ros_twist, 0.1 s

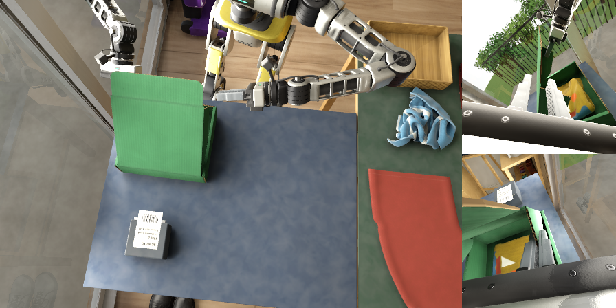R 516 -217 212, 81 18 -56, 16 -98 -9, 2. L 416 85 313, 35 -92 -17, -62 -10 -77, 25. Base. Camera 819 286 1220, -27 -12 -96, -39 92 0

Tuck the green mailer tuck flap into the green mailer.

right_twist: {linear: {x: 0.000, y: 0.000, z: 0.000}, angular: {x: 0.00, y: 0.00, z: 0.00}}
right_gripper: {position: 0.000}
left_twist: {linear: {x: -0.005, y: -0.040, z: -0.002}, angular: {x: -0.53, y: 0.34, z: -0.21}}
left_gripper: {position: 0.025}
cmd_vel: {linear: {x: 0.000, y: 0.000}, angular: {z: 0.00}}
